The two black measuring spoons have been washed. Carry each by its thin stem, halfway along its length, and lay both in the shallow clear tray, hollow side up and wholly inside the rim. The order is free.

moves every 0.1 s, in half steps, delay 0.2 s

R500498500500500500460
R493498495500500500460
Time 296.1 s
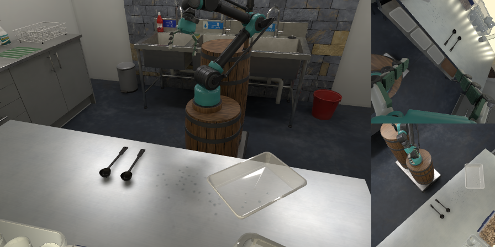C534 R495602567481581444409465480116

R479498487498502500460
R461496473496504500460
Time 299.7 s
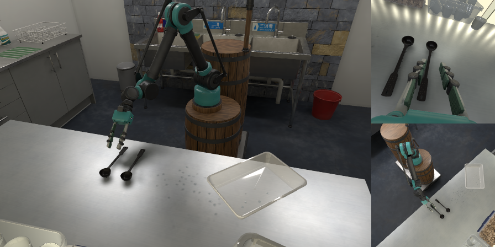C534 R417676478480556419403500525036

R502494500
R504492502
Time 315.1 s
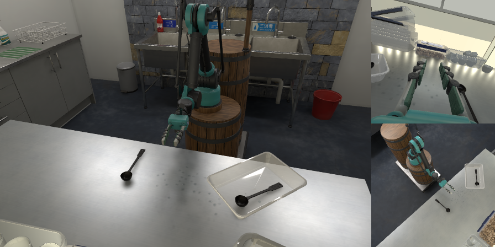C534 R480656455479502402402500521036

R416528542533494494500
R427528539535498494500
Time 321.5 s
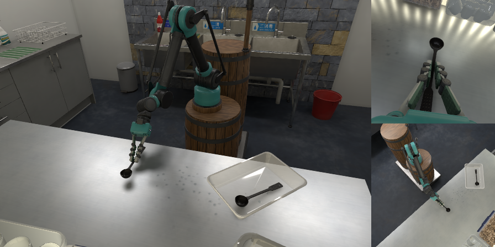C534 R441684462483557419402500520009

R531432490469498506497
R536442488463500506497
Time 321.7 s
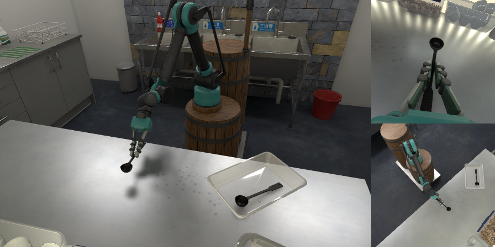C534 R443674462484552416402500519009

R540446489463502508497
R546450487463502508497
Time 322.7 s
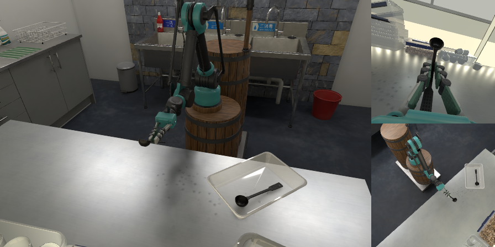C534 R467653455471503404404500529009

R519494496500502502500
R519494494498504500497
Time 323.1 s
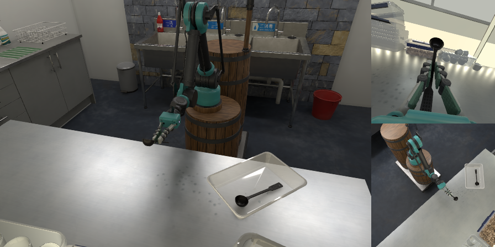C534 R471652454470502405405499530009

R521488496498502502497
R521494496498504500497
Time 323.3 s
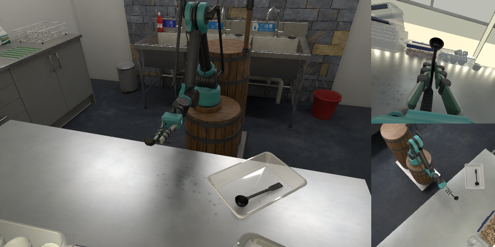C534 R473651453468501405405500532009

R548494488502510498497
R583492478508514497497
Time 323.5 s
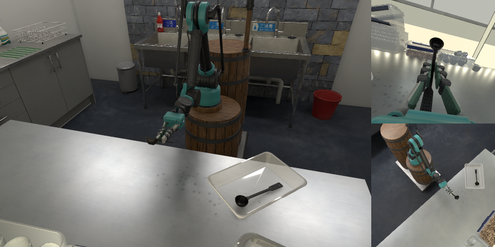C534 R475650452467500406406500533009

R610496471515518494500
R612500473519518492500
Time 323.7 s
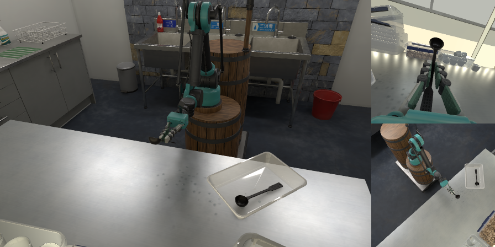C534 R480649451464500407407500536009

R602502474521514491500
R600506476522514489500
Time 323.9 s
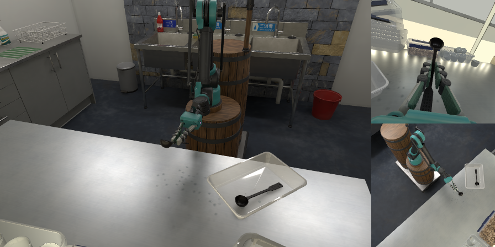C534 R493649447457507410410500543009

R600512474524516485500
R600514476524518483500
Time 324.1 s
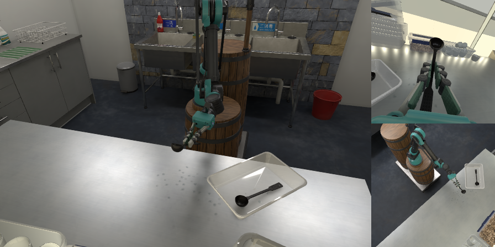C534 R504650444452517414412500548009

R597518478524520485500
R593520477522522485500
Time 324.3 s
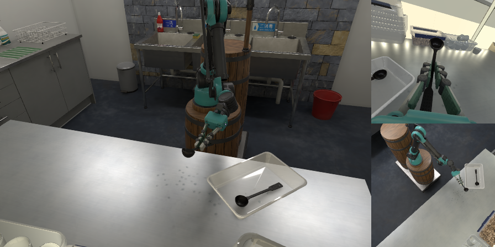C534 R515652441448528419416500554009

R589524477520524484500
R587526476516526484500
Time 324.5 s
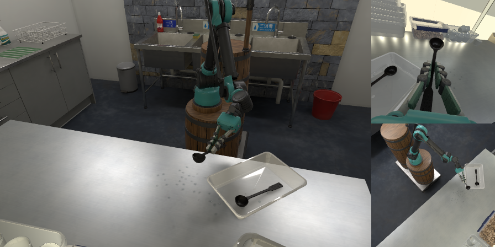C534 R523654440445535425419500559009

R585528478512530485500
R581530480510532487500
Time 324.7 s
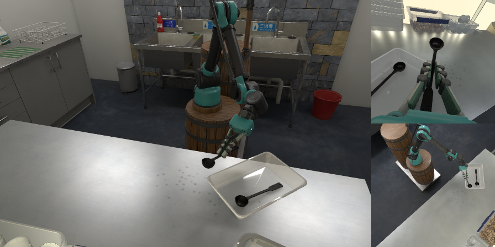C534 R534657437440544433425499566009

R573532483507530491500
R564532486505528495500
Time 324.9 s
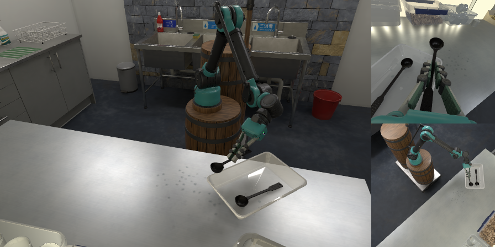C534 R546661434435552445436500577009

R548526490502522496500
R533520492500512498500
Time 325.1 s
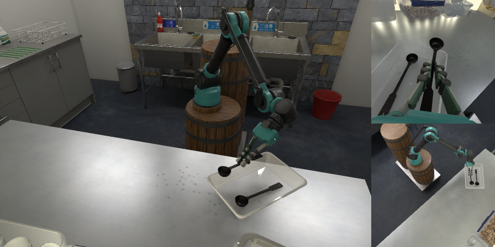C534 R552664432431555452443500582009

R519512496500504498497
R508502499500502500497
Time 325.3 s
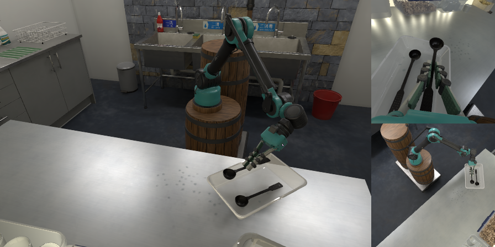C534 R558668430428556460451500587009

R500496502500500500497
R498496502500500500497
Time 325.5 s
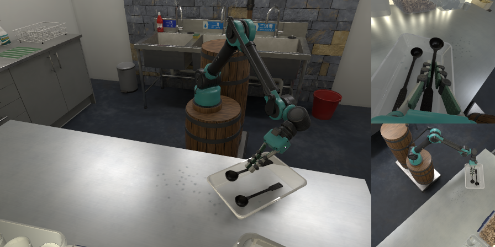C534 R560669430427557461452499588009

R498496502500500500497
R498496502500500500497
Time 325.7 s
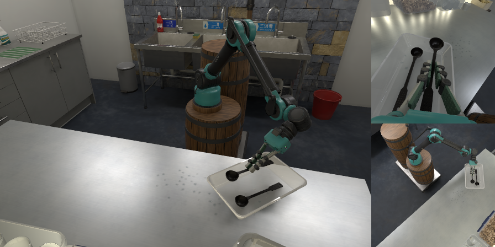C534 R560669430427556461452499588009

R498496502498500498497
R500496502498500498497
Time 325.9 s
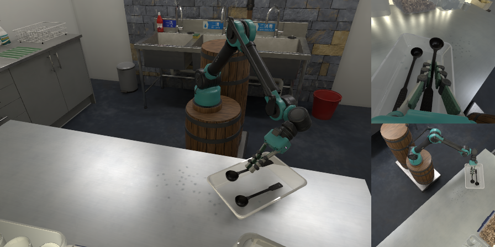C534 R560669430427556461453499588009

R500496502500500500497
R500496502500500502497
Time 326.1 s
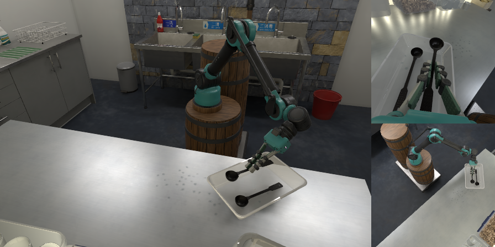C534 R560669430427557461453500588009

hold
R498498502500500500497
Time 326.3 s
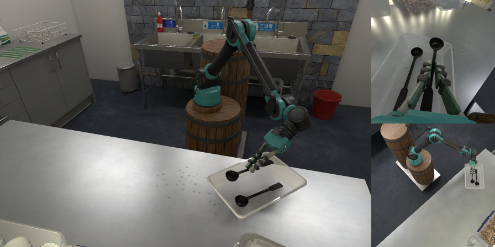C534 R560669430427557461453500588009

R496510502500498500497
R496524502500498500497
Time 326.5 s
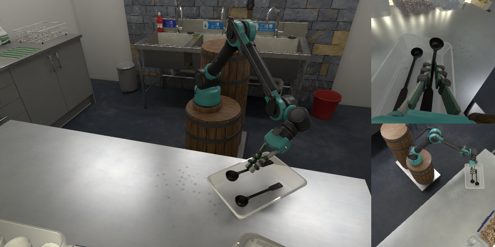C534 R560669430427556461453500588009

R496538502500500500497
R498548502500500498497
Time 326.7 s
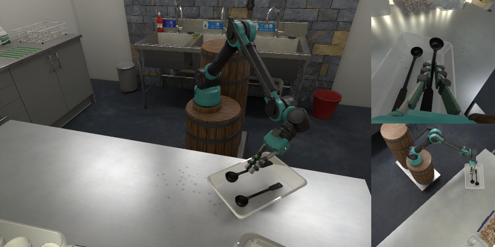C534 R560671430427556460452499588009

R498546504498500498497
R498536502498500500497
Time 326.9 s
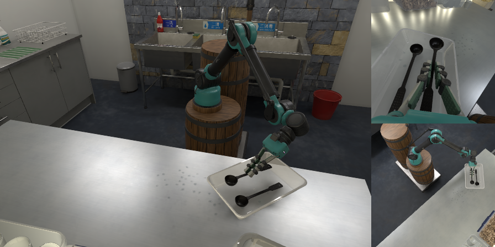C534 R560676430427556461452499588009

R498528502
R500520502502500500497
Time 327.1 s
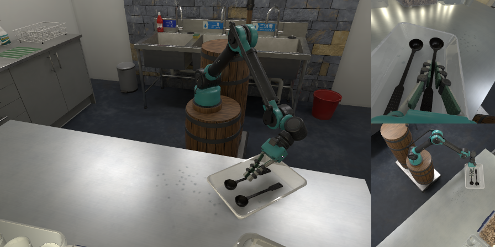C534 R560682430428556460452500588009

R500510502502500500497
R500504502
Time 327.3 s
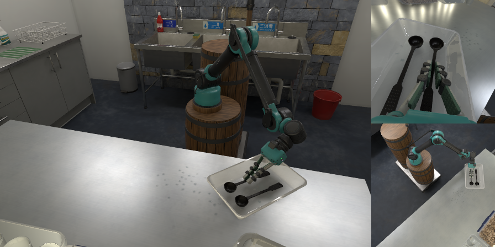C534 R560685430427556460452500588009

R498500502498500498497
hold
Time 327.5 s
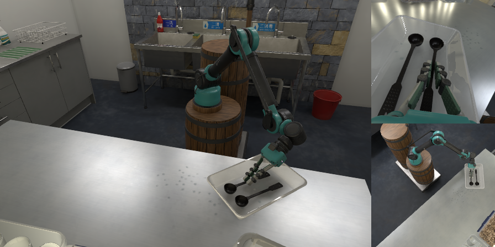C534 R560686430427556460452499588009

R498496504500500500500
R500496504500500500497
